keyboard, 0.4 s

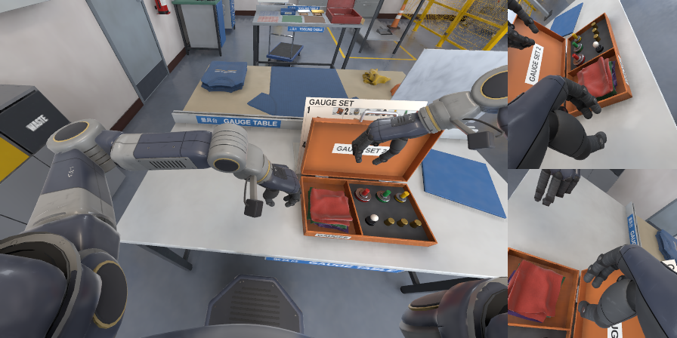R 310 363 317, 0 100 0, -93 0 36, 26, tips 15 26 124, 24 67 125, 6 67 125, -10 40 66, -22 39 59. L 70 431 223, 0 100 0, -99 0 -16, 26, tips 15 -26 124, 24 -67 125, 6 -68 125, -10 -40 66, -22 -39 60. Base. Head 5 52. Camera 609, 0 79 61, 100 0 0

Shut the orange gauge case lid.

R> d14 r31 w12 e12 z2
